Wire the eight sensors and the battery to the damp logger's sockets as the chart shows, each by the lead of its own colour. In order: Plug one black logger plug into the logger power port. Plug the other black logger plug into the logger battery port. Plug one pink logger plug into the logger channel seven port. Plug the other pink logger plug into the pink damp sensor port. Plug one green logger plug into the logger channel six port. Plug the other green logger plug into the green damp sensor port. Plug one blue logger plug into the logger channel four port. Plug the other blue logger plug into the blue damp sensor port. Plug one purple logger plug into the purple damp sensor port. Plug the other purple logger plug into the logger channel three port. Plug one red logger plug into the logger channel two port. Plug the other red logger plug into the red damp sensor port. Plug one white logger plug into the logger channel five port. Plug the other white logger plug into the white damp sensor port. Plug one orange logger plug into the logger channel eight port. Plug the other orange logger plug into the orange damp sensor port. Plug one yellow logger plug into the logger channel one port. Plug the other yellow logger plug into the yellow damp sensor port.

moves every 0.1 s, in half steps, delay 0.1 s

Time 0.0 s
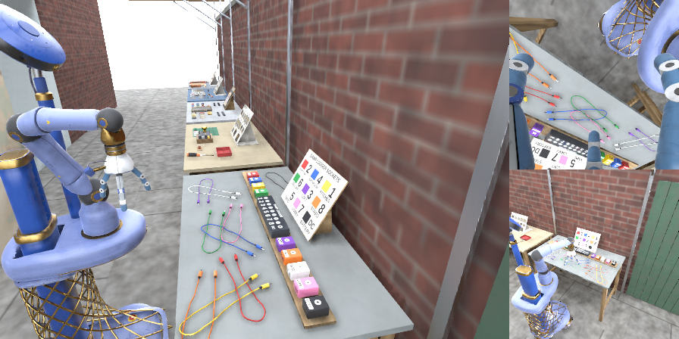C522 R391614472499600499468500595142t500418647i571541647m429541647e313560491

hold
R500494500
R500480500e500482500
R500464500e500464500
R500454500e500456500
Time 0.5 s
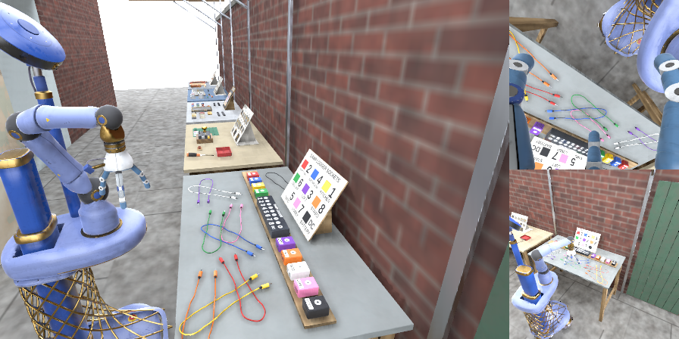C522 R391610472500600499468500595142t500418647i571541647m429541647e313556491

R500452500e502458500
R500456500e502458500
R500470500e500460500
Re498476500
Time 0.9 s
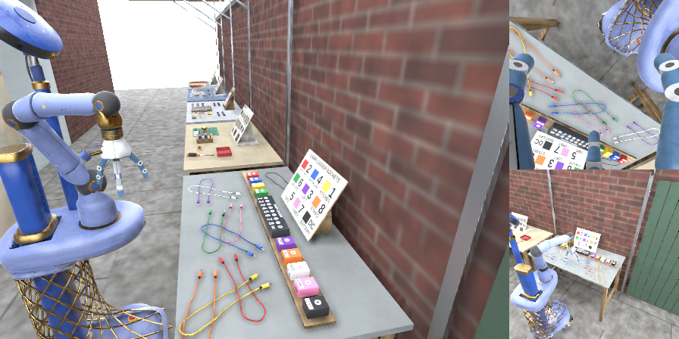C522 R391601472499600499468500595142t500418647i571541647m429541647e313547491

hold
hold
hold
hold
hold
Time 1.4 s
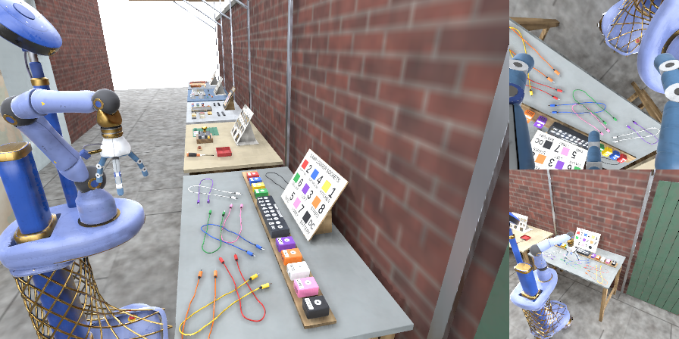C522 R391601472500600499468500595142t500418647i571541647m429541647e313546491

B503500499
B508501498
B514502497
B520503496
B525503495
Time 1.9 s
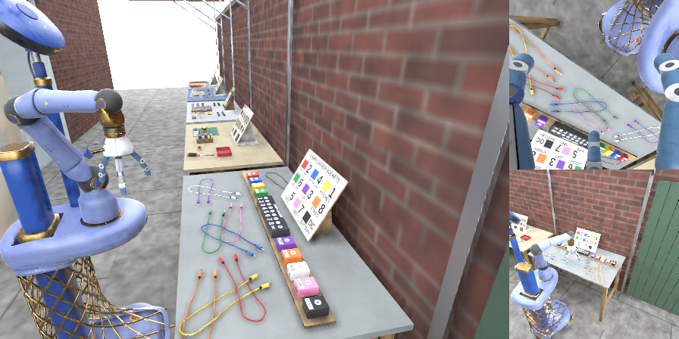C522 R394601474500600500468500595142t500418647i571541647m429541647e318546493

B529503494
B534504493
B539505492
B543505492
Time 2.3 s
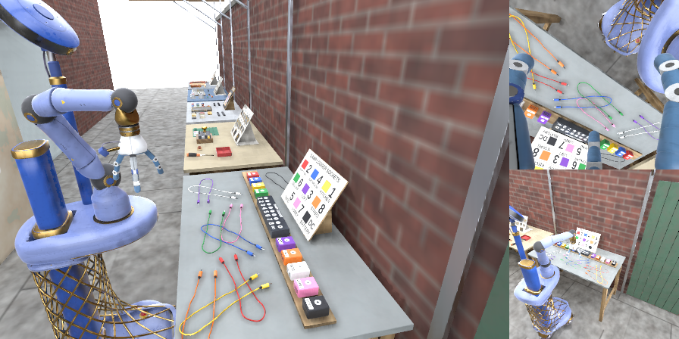C522 R406601478500600500470500595142t500418647i571541647m429541647e330546500

B545505491
B548505490
B550506490
B551506490
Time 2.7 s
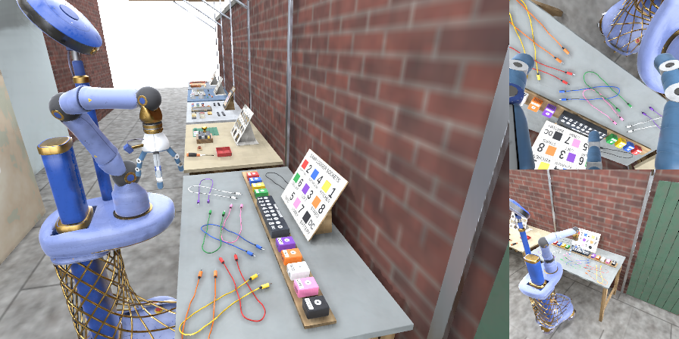C522 R423601485500600500473500596142t500418647i571541647m429541647e349546509

B551506489
B551506489
B550506490
B548506491
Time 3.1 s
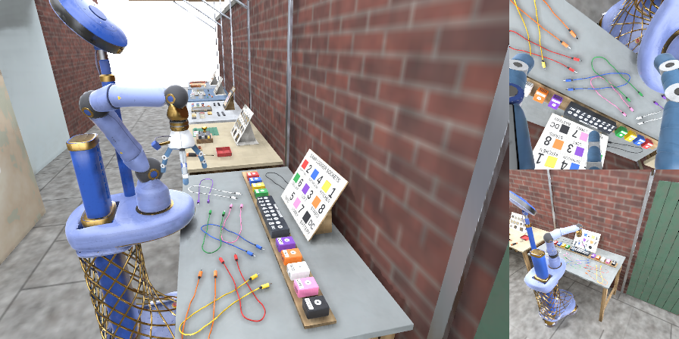C522 R442601491499600499476500597142t500418647i571541647m429541647e368546517

B547505491
B543505491
B539505492
B536504492
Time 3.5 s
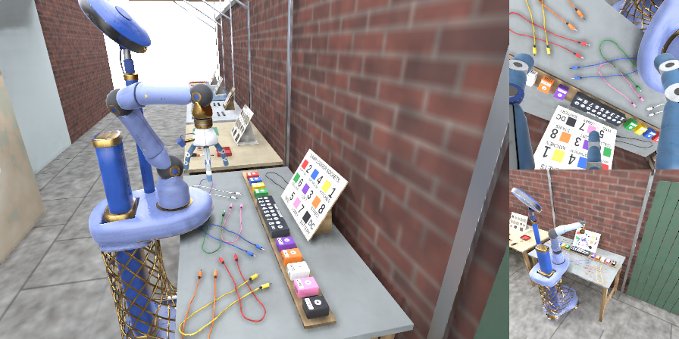C522 R460601496499600500479500598142t500418647i571541647m429541647e386546524

B531503493
B526503495
R498498500 B520503496
B514502497
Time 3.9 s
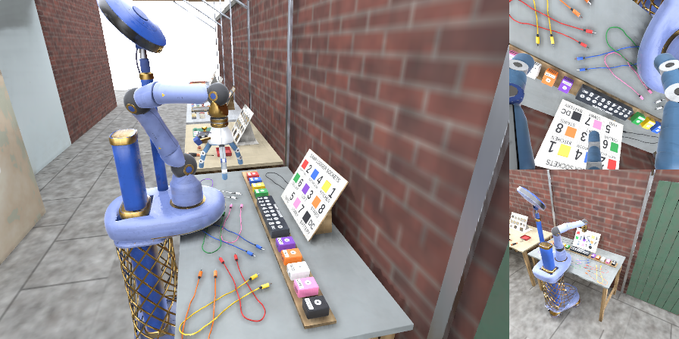C522 R471601499499600500480500598142t500418647i571541647m429541647e396546528

B509501498
hold
hold
hold
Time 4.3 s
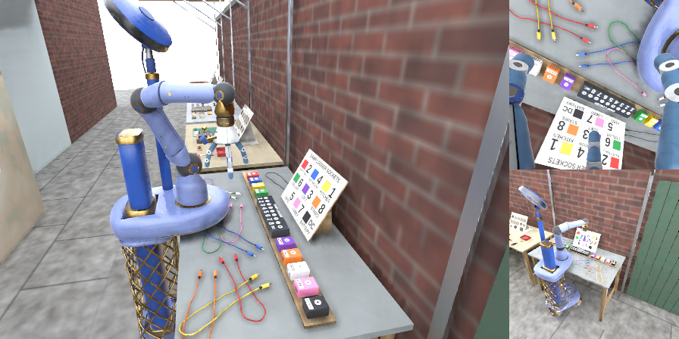C522 R474601500499600499481500598142t500418647i571541647m429541647e399546529

hold
hold
E510503
E533510
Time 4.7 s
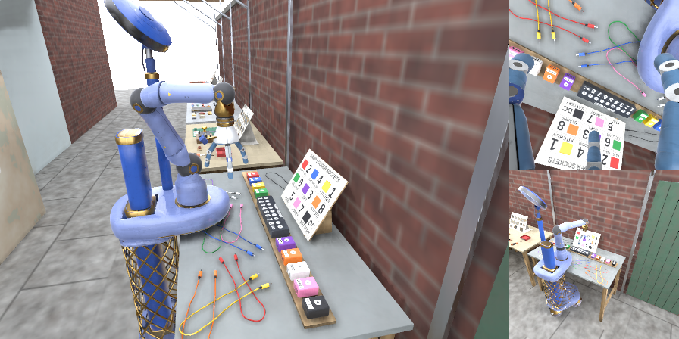C522 R473601500499600500481500598142t500418647i571541647m429541647e398546529

E559519
E573523
E565521
E541513
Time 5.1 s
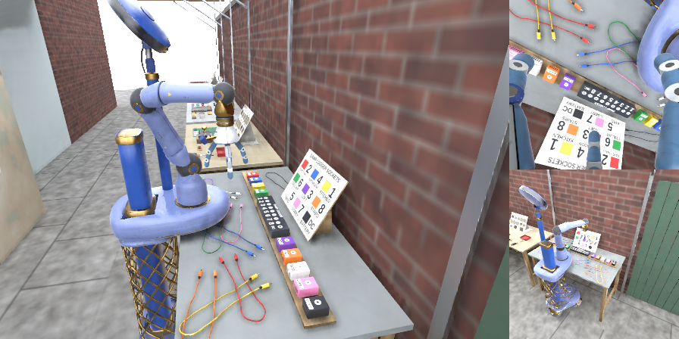C522 R473601500499600500481500598142t500418647i571541647m429541647e398546529

hold
hold
hold
hold
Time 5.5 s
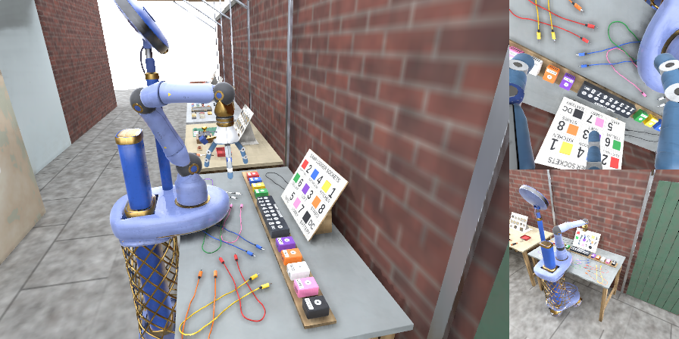C522 R473601500499600500481500598142t500418647i571541647m429541647e398546529

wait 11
R504496511498500500500t500504500i496498500m504498500
R509490526496498499500t500510500i492495500m508495500
R517484548494496497500t500512500i490494500m510494500
R526482568493496497500t500510500i491495500m509495500
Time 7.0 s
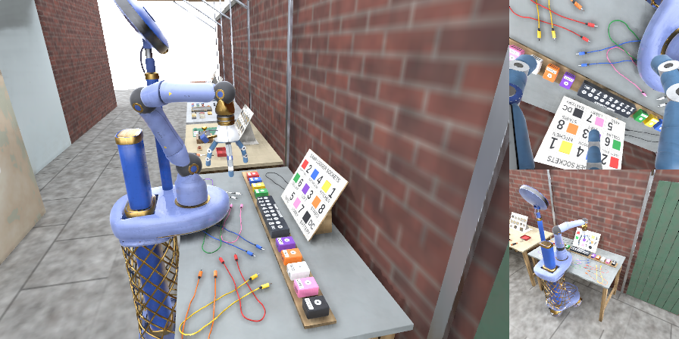C522 R475599504500600497480503598132t500426647i564537647m436537647e398546531

R532482588491496496500t500507500i491495500m509495500
R536484599489496496500t500505500i491495500m509495500
R535486603489496494500t500505500i491495500m509495500
R534492606491494494500t500506500i491495500m509495500
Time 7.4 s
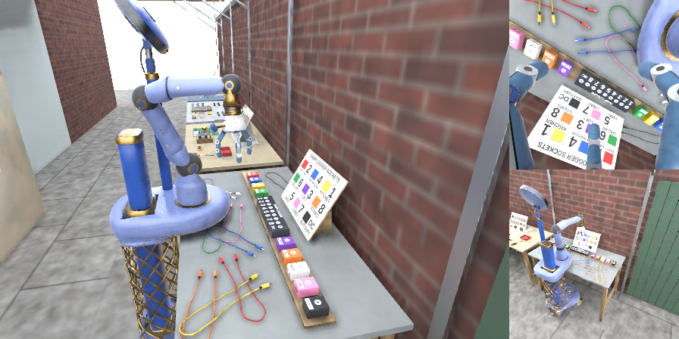C522 R482595523504599488477512597108t500436647i553531647m447531647e400544535

R536498607493494497500t500507500i491495500m509495500
R539502605493496497500t500508500i490494500m510494500
R538506607491496496500t500508500i490494498m510494498
R536508607491494496500t500508499i490494493m510494493
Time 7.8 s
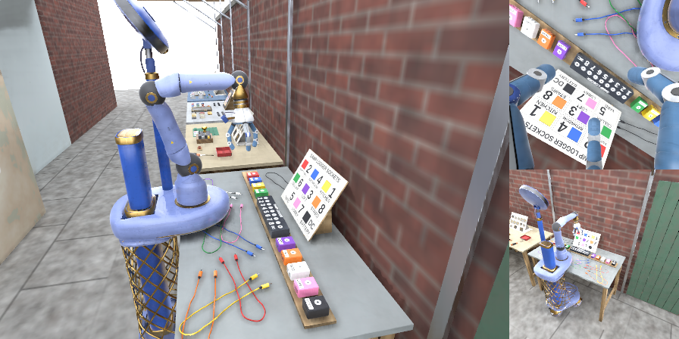C522 R490595546508598481475521594085t500445647i542524647m458524647e408540541

R538512607493494497500t500508500i490494489m510494489
R539516605494496497500t500509498i490494488m510494488
R537520605493496497500t500511493i490495492m510495492
R537524603493496495500t500512489i491495496m509495496
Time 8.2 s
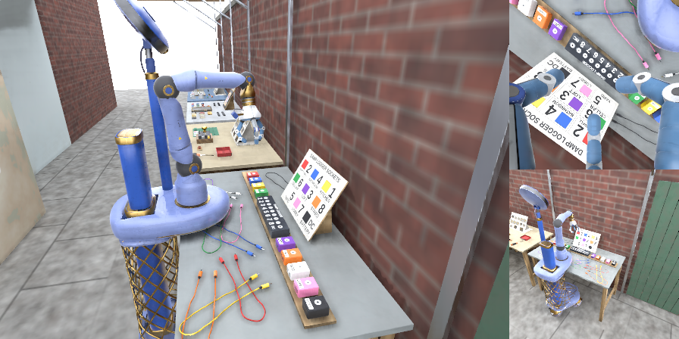C522 R498598568510596474472528592056t500456646i528516635m472516635e421537551

R539528603493496495500t500512489
R540532601493496497500t500511493i496497500m505497500
R540538599493496497500t500508496i496498500m504498500
R540542597493496497500t500506499i497498500m503498500
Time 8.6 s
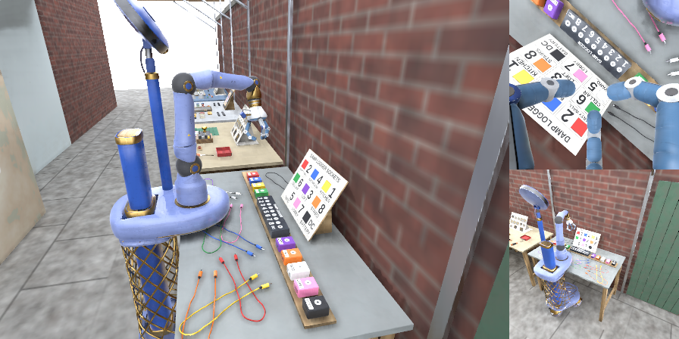C522 R507604590514594467470535589034t500471633i520512633m480512633e435537565

R539546595491496496500t500504500
R539550593491496496500t500504500
R540556589493496497500i499499499m501499499
R539562585493494497500t500504498i496498498m504498498
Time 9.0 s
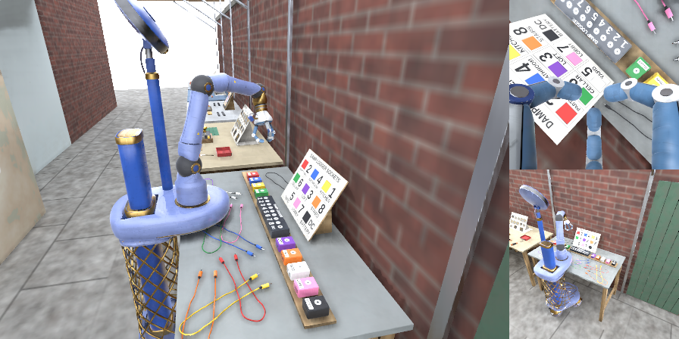C522 R515614611516591461469542585027t500477633i518510632m482510632e450544582

R540568579491494494500t500500499i499500500m501500500
R539574575491496494500t500502499i497498499m503498499e543556582
R538580568493496497500t500500501i502501501m498501501
R535584564493496497500
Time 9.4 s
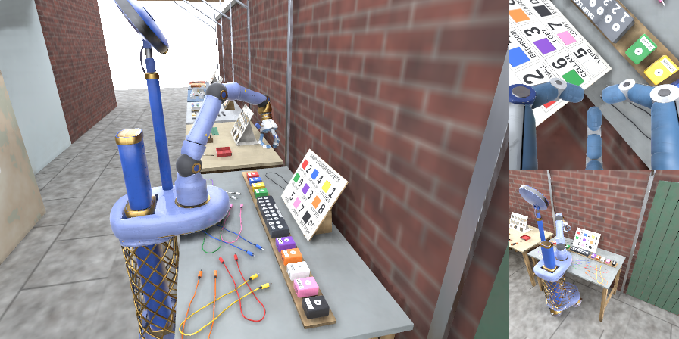C522 R523629628519587455467549581021t500479631i515509631m485509631e460556599

R536590556491496496500t500500501
R534594547493496497500
R531596539495496495500
R529592530495496495500
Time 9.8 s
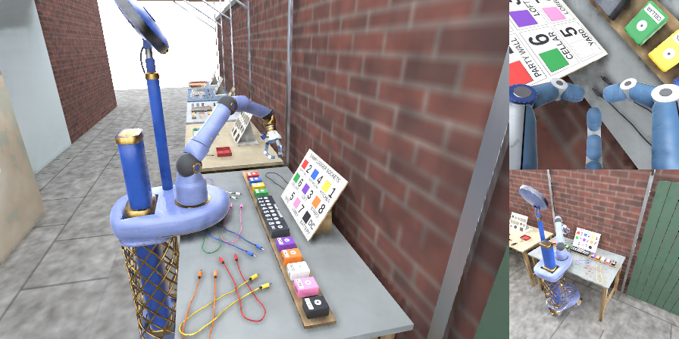C522 R530646638521584450466554577024t500479632i518510632m483510632e467569610

R524586521
R520578512498498498500
R517572507
R515566505
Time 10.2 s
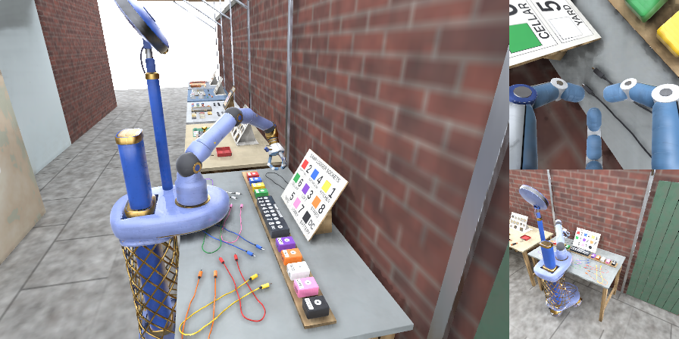C522 R535667644523582448466557574025t500479633i518510632m483510632e473586619

R514558503
R512548502
R508534502
R504520501
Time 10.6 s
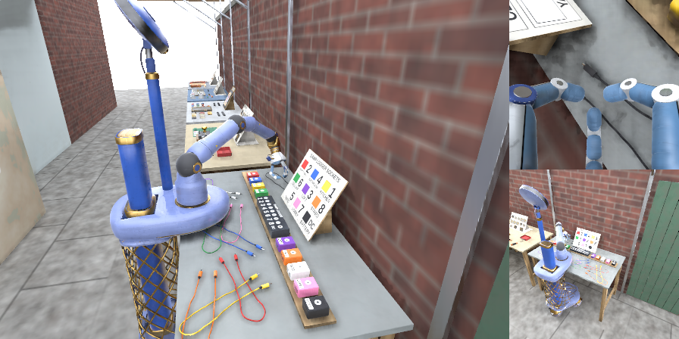C522 R538679644524582448466558574025t500479633i518510632m483510632e475594621

R500508500
hold
R500500500
hold
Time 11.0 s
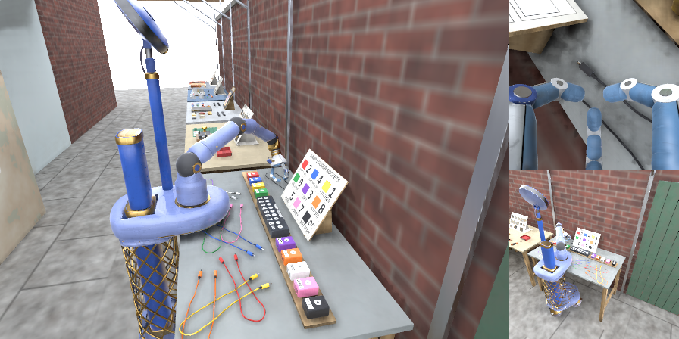C522 R538681644524582448466557575025t500479633i518510632m483510632e475595621

R500500498
R504508491
R509516483
R515528474500502500500
R519536467
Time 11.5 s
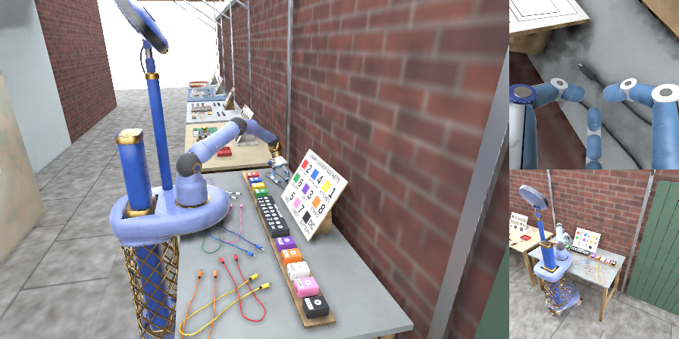C522 R540684641524582448466557575025t500479633i518510632m483510632e477596620

R518536469500502500500
R516534472
R512530482
R506524489
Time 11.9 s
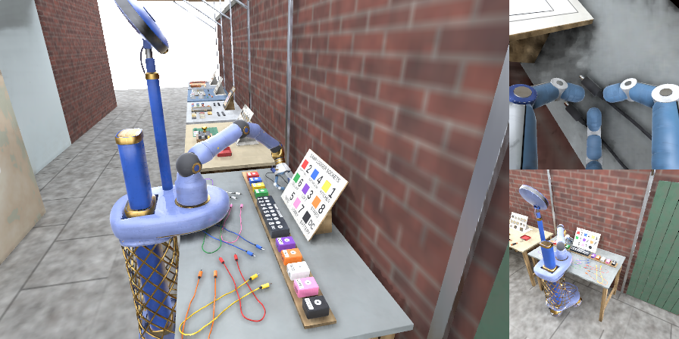C522 R544692635523582447467558575025t500479633i518510632m483510632e480599619

R503514496
R500510498t500503500i498499500m502499500
R500512498t500506500i496499501m504499501
R501514496m504499501
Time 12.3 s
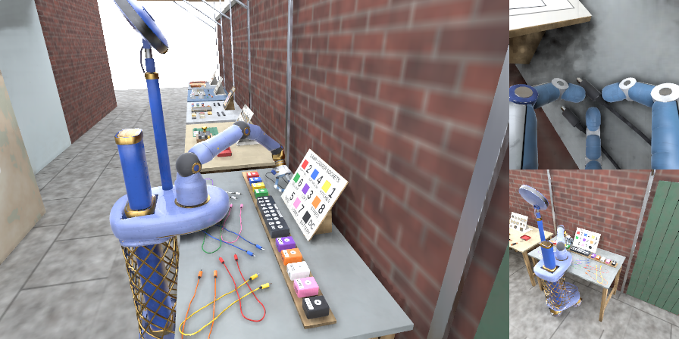C522 R544693635523582448467557575020t500482633i517507632m483508632e480600619

Rt500504500i495500501m504500501
Rt500499500i495500500m505499500
Ri495500500m505499500
Ri497501500m505499500
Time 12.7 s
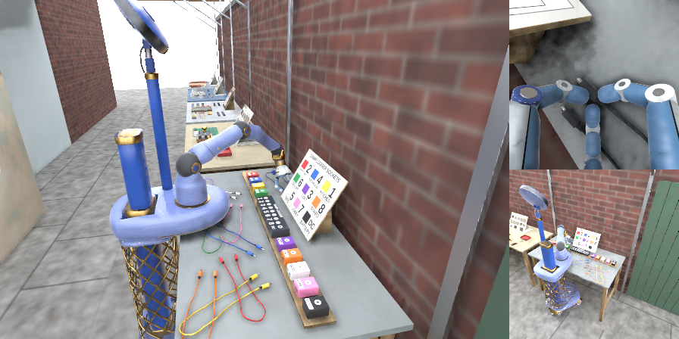C522 R544694635523582448467557575013t500484632i514505632m488505632e480600619

Ri499503500m505500500
Rm505500500
R503506496m505499500
R501500496m501501500
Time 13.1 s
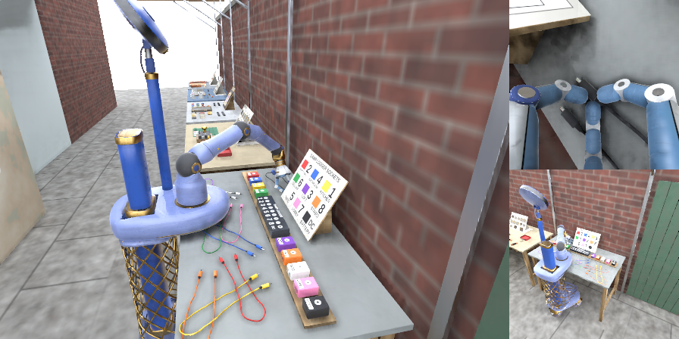C522 R544694635523582448467557575011t500483632i514505632m492503633e480600619

R501490496t500503499i495500498m504499497
R500478498
R500460500t500504498i494497497m505498496
R500450500t500503499i494497497m506497496
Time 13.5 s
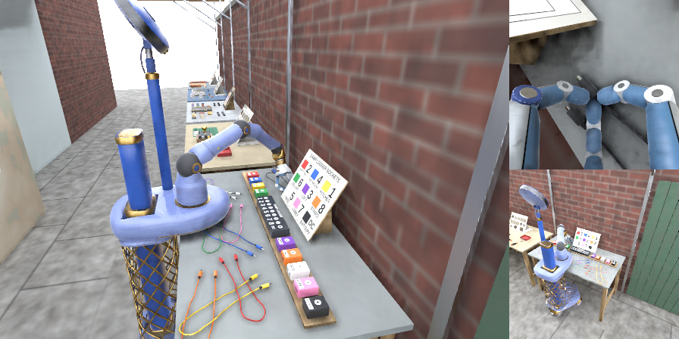C522 R544689635523582448467557575007t500486631i512505631m493503632e480596618

R500456500t500503499i493497497m507497496
R500468500t500503499i492497496m508497495
R500482500t500504498i492497495m509496493
Rt500504498i491496494m510496492
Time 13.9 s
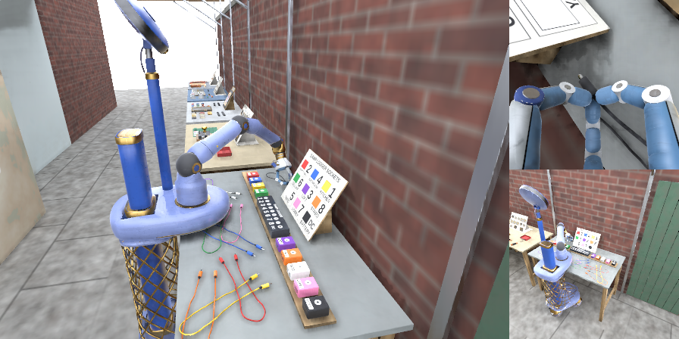C522 R544682635523582448467557575005t500488630i511505632m493502633e479592617

Rt500504498i490496494m511495492
Rt500504499i489496494m512496492
Ri489496493m513495491
Rt500505498i488495492m514495490
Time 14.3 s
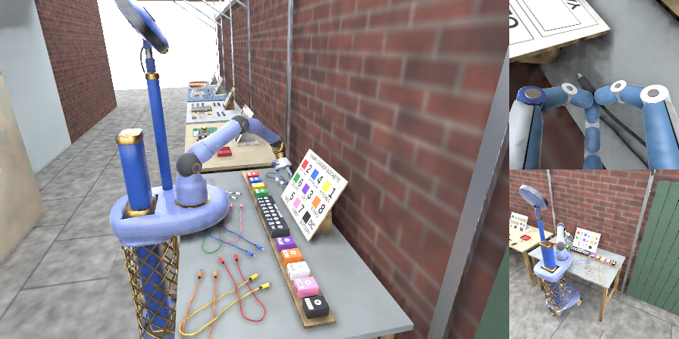C522 R544682635523582447467557575002t500490630i510503632m493501633e479592617

Rt500506497i487495491m515494489
R500502500t500507496i486495490m516494488
R500508500i485494489m516493487
R500516500t500508495i484493488m517493486
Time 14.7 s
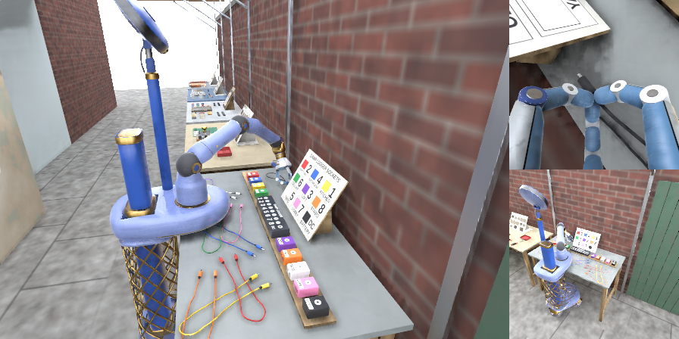C522 R544683635523582447467557575002t500491630i510503632m493502633e479593617

R500524500i483493487m518492485
R500530500t500509494m519492484
R500532500i482492485m519491483
R498530498t500510493i481492485m520491482
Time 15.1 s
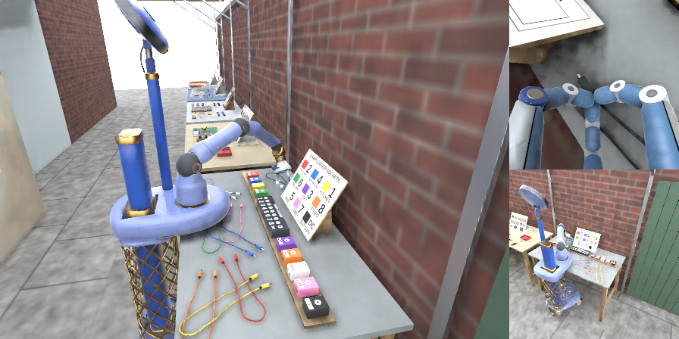C522 R544688635523582447467558575002t500491631i510503633m493502634e479595618

R500524498i481492484
R500516500
Rm521490482
hold
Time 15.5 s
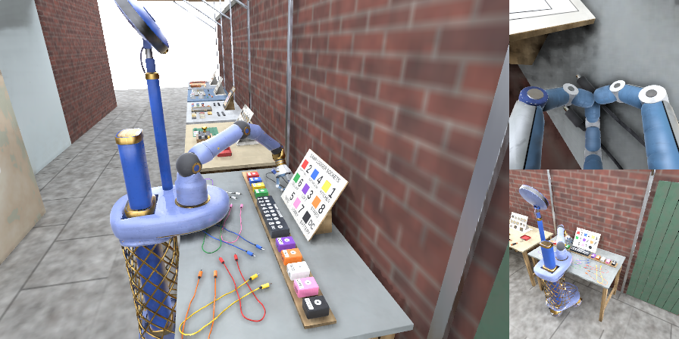C522 R544692635523582447467558575001t500491631i510503633m493502634e480599619

R500500500t500510493
hold
Ri481492484
Rt500507495i486495488m515494487
Rt500499499i495500495m503500494
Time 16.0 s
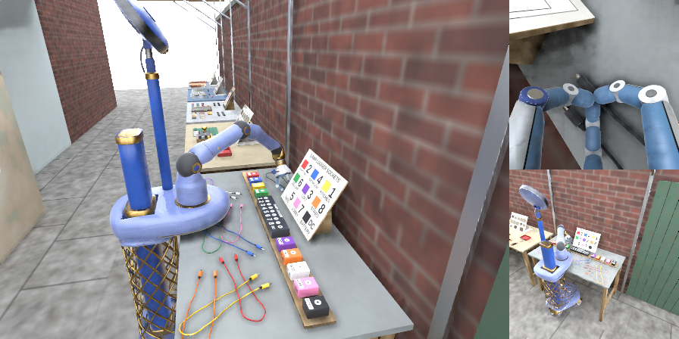C522 R544693635523582447467557575001t500491631i510503633m493502634e480599619

Rt500494501i502504499m495505498
Rt500493502i504505500m493506499
Rt500494503i504505501m493506500
Ri503502501m496503501
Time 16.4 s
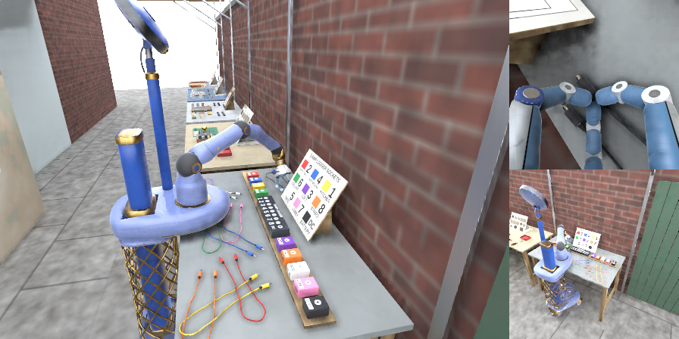C522 R544693635523582447467557575009t500487631i511506632m490505632e480599619

Ri501501500m499501500
Rt500497500i502501500m498501501
Rt500495500i504502500m496502500
Rt500496500
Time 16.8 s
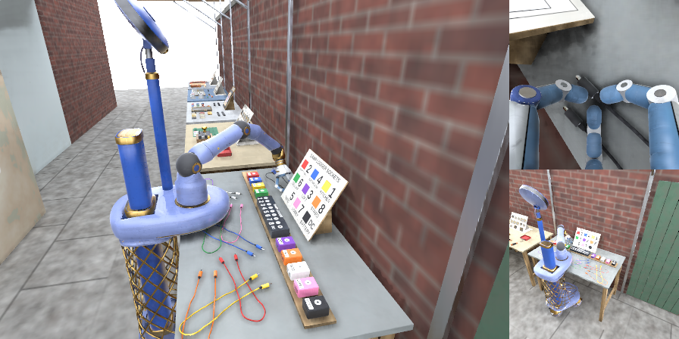C522 R544693635523582447467557575020t500481633i515509633m484509633e480599619

hold
hold
R498492502
R497484507
R493474513
